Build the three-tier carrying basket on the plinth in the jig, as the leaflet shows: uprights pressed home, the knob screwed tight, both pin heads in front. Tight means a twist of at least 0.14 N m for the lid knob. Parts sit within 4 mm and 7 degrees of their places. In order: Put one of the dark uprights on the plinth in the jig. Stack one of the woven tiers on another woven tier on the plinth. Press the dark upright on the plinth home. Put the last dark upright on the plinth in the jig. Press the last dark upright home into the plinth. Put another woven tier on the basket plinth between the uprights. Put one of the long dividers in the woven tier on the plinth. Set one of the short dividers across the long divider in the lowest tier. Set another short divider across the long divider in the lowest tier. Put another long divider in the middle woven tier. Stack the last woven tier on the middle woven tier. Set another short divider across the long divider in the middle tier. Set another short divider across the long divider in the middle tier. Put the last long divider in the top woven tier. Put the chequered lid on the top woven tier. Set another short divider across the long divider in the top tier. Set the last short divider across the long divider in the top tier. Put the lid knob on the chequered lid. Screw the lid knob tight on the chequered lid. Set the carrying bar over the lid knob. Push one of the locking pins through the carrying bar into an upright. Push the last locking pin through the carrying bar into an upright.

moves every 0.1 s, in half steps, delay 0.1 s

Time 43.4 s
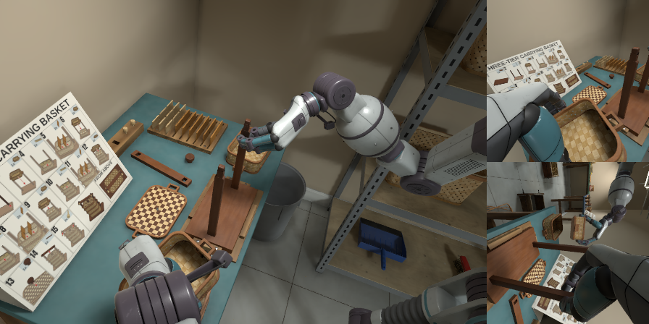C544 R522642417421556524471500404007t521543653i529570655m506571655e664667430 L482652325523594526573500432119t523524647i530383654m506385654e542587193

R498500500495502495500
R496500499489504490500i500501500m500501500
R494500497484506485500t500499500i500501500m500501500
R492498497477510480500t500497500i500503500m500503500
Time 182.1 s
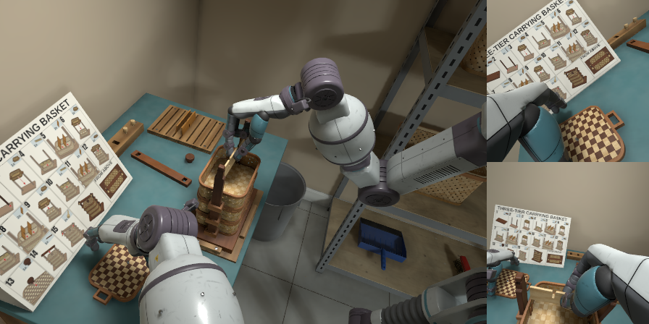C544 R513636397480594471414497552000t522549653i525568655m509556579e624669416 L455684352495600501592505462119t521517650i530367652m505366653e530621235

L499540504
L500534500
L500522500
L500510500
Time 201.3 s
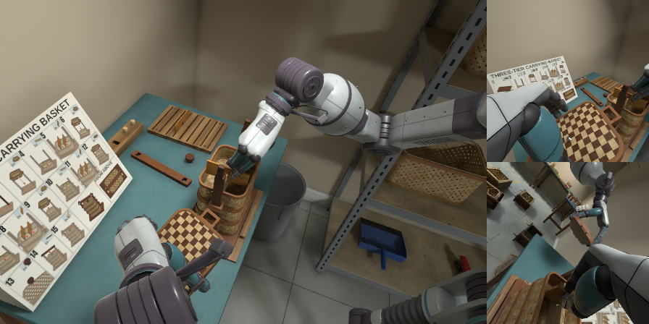C544 R515643389466594504454487412000t521549653i525568655m509555579e630651451 L485635326530587539575504434119t523521649i530377654m507383655e548594190

R500512500
R500514500
R500516500
R500520500e509510491
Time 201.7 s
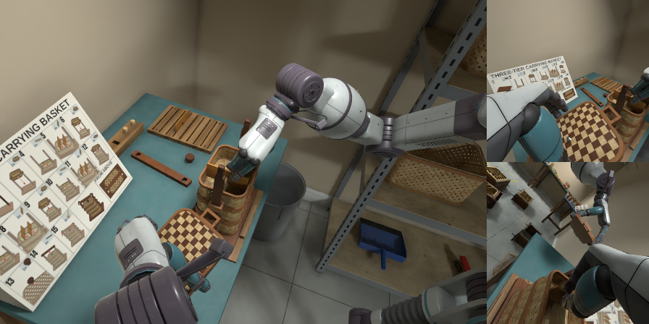C544 R516646389465594504454486412000t521549653i525568655m509555579e633652450 L485635326530587539575504434119t523521649i530377654m507383655e548594190

R500520500
R500520500
R500516500
R500510500
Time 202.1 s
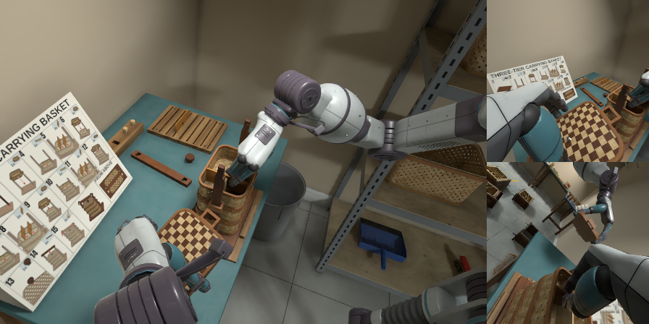C544 R516651389465594503454486412000t521549653i525568655m509555579e635654449 L485635326530587539575504434119t523521649i530377654m507383655e548594190

R500504500
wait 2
Rt501503499i501495498
Rt501500500i500499500
Rt500499500i500501500
hold
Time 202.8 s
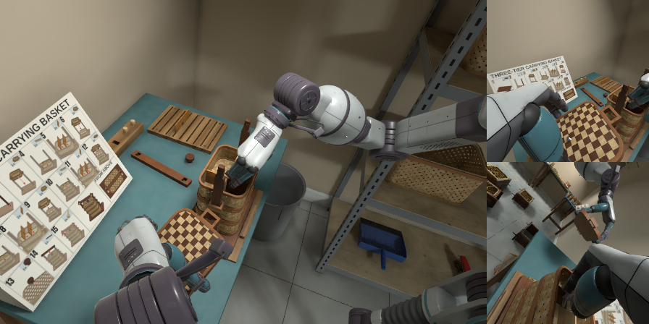C544 R516652389465594504454486412000t521548653i524569655m509555579e636654449 L485635326530587539575504434119t523521649i530377654m507383655e548594190

Rt500499500i500501500
Rt500499500i500501500
Rt500496500i499504500
hold
Ri499504500m500500502
Ri500502500m500500505
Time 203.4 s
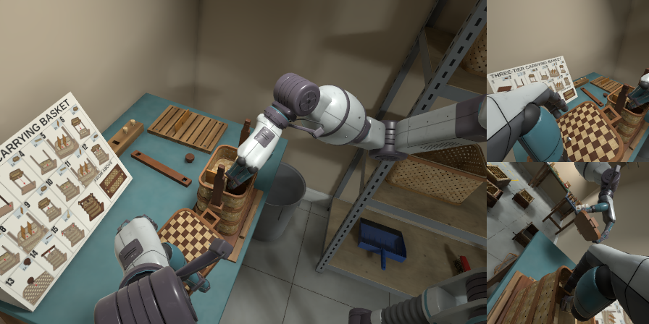C544 R516652389465594504454486412000t521544653i524573655m509555579e636654449 L485635326530587539575504434119t523521649i530377654m507383655e548594190

R500494500t501499500m500497507
R500484500m500499508
R500472502m500501505
R498462502m500502505
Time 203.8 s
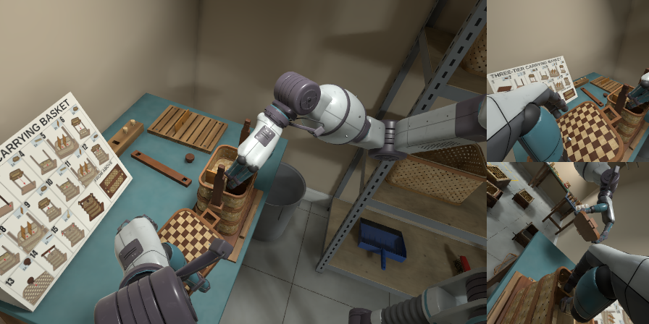C544 R516651389465594504454486412001t521543653i524575655m509553585e635654449 L485635326530587539575504434119t523521649i530377654m507383655e548594190

R491462509500506500500t500499501m500500503
R480472521500512500500m499500503
R466482537498520500500t500499500
R454488549498528502500e482502489
